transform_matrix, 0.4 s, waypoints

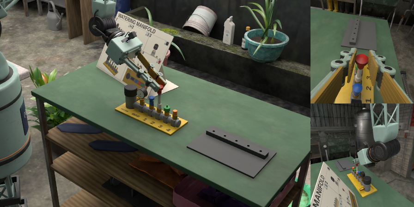R 654 21 171, 49 -71 -51, -82 -57 1, 28. Base. Camera 217 -1399 976, 25 82 -52, 96 -29 1
matrix: 0.293 -0.823 0.487 0.654 -0.412 -0.568 -0.713 0.021 0.863 0.008 -0.505 0.171; gripper: 0.028
base: 0.000 0.000 0.000

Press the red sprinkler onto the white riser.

matrix: 0.293 -0.823 0.487 0.654 -0.413 -0.568 -0.712 0.021 0.863 0.008 -0.506 0.167; gripper: 0.000
